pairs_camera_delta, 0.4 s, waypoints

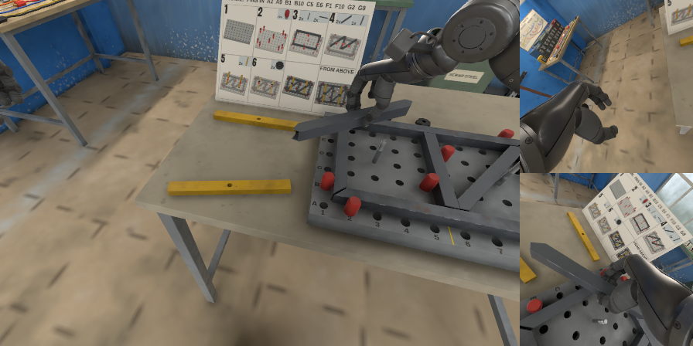R 204 -116 496, -8 69 72, -36 -70 62, 19, tips 15 30 124, 23 64 125, 5 64 125, -10 43 56, -22 42 51. L -389 -101 369, 0 67 74, 29 71 -64, 40, tips 15 -19 125, 24 -74 125, 6 -74 126, -10 -40 66, -22 -39 59. Base. Head 0 41. Camera 440, 0 -67 -74

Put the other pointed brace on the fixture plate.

R: position x=+85 y=+27 z=-8 rotation rx=-0.8 ry=-10.9 rz=-9.5 grip=-15 thumb thumb_x=+3 thumb_y=+29 thumb_z=-12 index index_x=-2 index_y=-15 index_z=-5 middle middle_x=+0 middle_y=-15 middle_z=-7 ring ring_x=+0 ring_y=+0 ring_z=+0 little little_x=+1 little_y=+0 little_z=+1 | L: position x=+1 y=+0 z=-1 rotation rx=+0.0 ry=-0.1 rz=+0.1 grip=-1 thumb thumb_x=+0 thumb_y=+0 thumb_z=+0 index index_x=+0 index_y=+0 index_z=+0 middle middle_x=+0 middle_y=+0 middle_z=+0 ring ring_x=+0 ring_y=+0 ring_z=+0 little little_x=+0 little_y=+0 little_z=+0 | base forward=+0 left=+0 turn_left=+0.0 | head pan=+0.1 tilt=+0.0
